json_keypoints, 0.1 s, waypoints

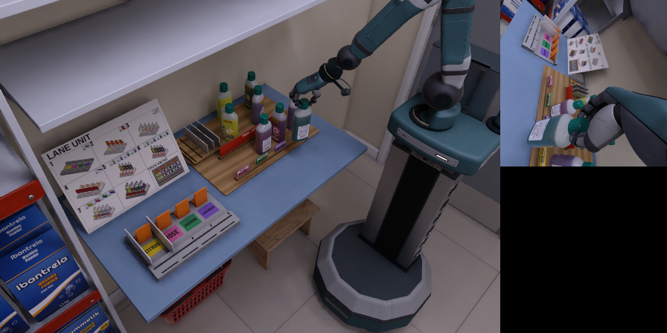R 258 -360 1130, -18 -20 -96, 75 -67 0, 25, tips 15 25 124, 21 65 125, 4 65 125. Base. Camera 1192 349 2022, -48 -50 -72, -73 69 1
{"arm": {"points": [279.4, -336.2, 1245.2, 241.4, -345.1, 1129.5, 275.1, -375.1, 1129.6], "thumb": [15.3, 24.9, 123.9], "index": [21.3, 65.1, 125.1], "middle": [4.1, 65.0, 124.8]}, "base": [0.0, 0.0, 0.000]}

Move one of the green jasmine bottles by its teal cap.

{"arm": {"points": [338.0, -315.6, 1228.8, 309.0, -333.2, 1112.7, 334.3, -350.4, 1113.0], "thumb": [16.4, 39.1, 120.2], "index": [21.0, 55.3, 122.2], "middle": [4.8, 60.3, 122.9]}, "base": [0.6, 0.0, 0.000]}
